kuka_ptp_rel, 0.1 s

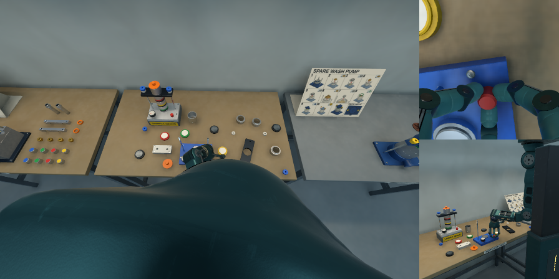R joints -36 -6 95 -40 -68 -110, 367 124 35, 7 0 -100, -91 41 -6, 12, tips 0 -16 151, 11 7 151, -12 7 151. Torso joints 811. Base. Camera 87 17 886, 43 13 -89, 29 -96 0

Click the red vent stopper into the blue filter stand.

PTP_REL {A1 -0.01, A2 0.09, A3 -0.54, A4 -0.11, A5 0.31, A6 0.30}
GRIP(23.9)
SET_index({index_x -1.0, index_y 0.5, index_z -0.7})
